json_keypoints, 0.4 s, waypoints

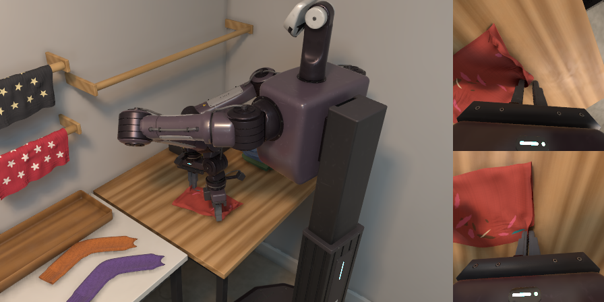R 443 132 815, -5 4 -100, 91 41 -3, 3. L 241 172 821, -12 1 -99, -86 49 11, 17. Base. Camera -626 895 1822, 63 -55 -54, -64 -77 3
{"right": {"points": [449.9, 126.7, 934.3, 433.1, 127.3, 814.9, 453.7, 136.6, 814.2]}, "left": {"points": [254.6, 170.3, 940.0, 224.5, 180.7, 822.8, 256.5, 162.5, 818.8]}, "base": [0.0, 0.0, 0.000]}

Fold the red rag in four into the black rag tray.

{"right": {"points": [449.9, 128.0, 932.3, 433.8, 127.5, 812.9, 452.0, 135.7, 812.1]}, "left": {"points": [256.0, 170.3, 939.9, 230.4, 177.2, 822.2, 251.9, 164.8, 819.4]}, "base": [0.0, -0.1, 0.000]}
